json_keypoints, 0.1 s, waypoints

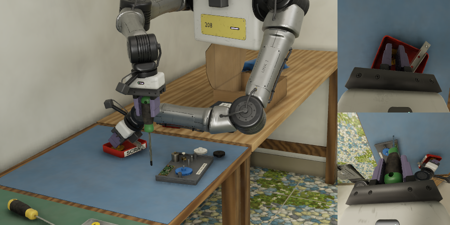R 564 173 234, -4 -2 -100, 46 -89 0, 33. L 471 -131 38, 24 -67 -71, -94 -34 0, 13. Base. Camera 1454 1329 707, -61 -73 -31, -76 65 -5
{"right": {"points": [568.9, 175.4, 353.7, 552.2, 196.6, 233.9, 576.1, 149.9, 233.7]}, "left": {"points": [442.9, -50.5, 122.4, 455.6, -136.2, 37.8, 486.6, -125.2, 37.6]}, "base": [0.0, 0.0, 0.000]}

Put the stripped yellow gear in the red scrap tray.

{"right": {"points": [569.2, 175.9, 353.9, 559.7, 182.5, 234.0, 569.0, 164.8, 234.0]}, "left": {"points": [443.8, -50.1, 117.5, 457.4, -135.2, 32.7, 484.9, -125.7, 32.6]}, "base": [0.1, 0.3, 0.000]}
